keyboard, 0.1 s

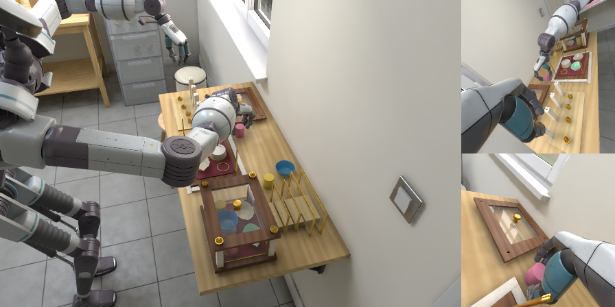R 50 1021 1222, 0 100 -1, 70 0 71, 56, tips 22 20 153, 34 96 154, 9 96 154. L -238 832 1486, 0 100 -1, -86 0 50, 17, tips 21 -39 154, 34 -76 155, 9 -76 155. Base. Camera 1067, 1 70 72, 100 -1 0

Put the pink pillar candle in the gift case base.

R> x4 thumb 0 3 0 index 0 -3 0 middle 0 -3 0
